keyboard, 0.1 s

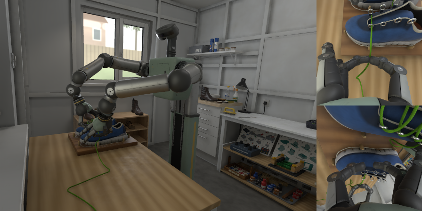R -372 327 1073, 44 90 4, 58 -32 75, 16, tips 0 -18 129, 23 102 129, 0 16 131, -23 103 129. L -291 340 943, -31 80 51, 87 2 49, 0, tips 0 9 130, 23 -89 140, 0 -5 132, -23 -77 145. Base. Camera 1216, 1 17 99, 100 -5 0

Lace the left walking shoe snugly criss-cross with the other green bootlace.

R> x1 L> d2 f1 w2 i1 q1 j1
